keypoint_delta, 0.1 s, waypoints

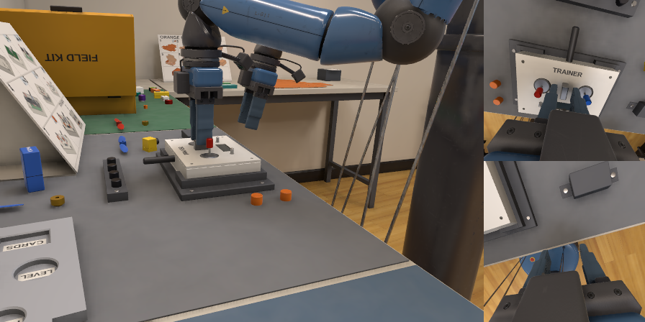R 20 179 886, -23 97 -7, -27 0 96, 54. L -69 166 674, 0 100 0, -37 0 93, 26. Base. Camera 238, 1 30 95, 100 -3 0

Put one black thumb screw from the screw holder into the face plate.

R499500500502500500500499500 L494482497499500499499499499 B500500500
